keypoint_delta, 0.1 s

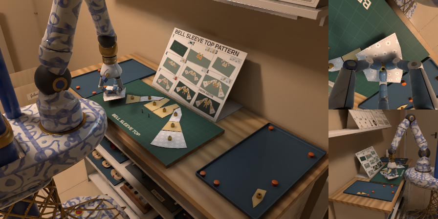R -223 640 1105, 1 100 1, -79 0 61, 10, tips 0 -13 132, 10 6 132, -12 7 132. Base. Camera 693, 0 55 83, 100 0 0

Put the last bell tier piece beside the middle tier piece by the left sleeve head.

R500503500494500505509500493t500504498i493497495m506497496 B500500500
